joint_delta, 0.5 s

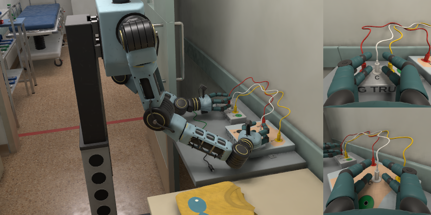R joints 6 -4 27 63 92 -71 -29, 526 -179 75, 70 71 -1, 71 -70 6, 22, tips 19 -19 131, 19 19 131, -19 19 131, -19 -20 131. L joints -9 6 -30 78 57 37 39, 508 112 76, 100 0 -1, 0 -100 -1, 21, tips 19 19 131, 19 -19 131, -19 -19 131, -19 19 131. Torso joints 847. Base. Camera -62 -1286 750, 17 89 -42, 98 -21 -5

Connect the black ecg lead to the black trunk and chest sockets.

R347513483768414512559499t500500500i500500500m500499500r500501500 L308559573757527283301498t500500500i500501500m500501500r500499500 B500500500
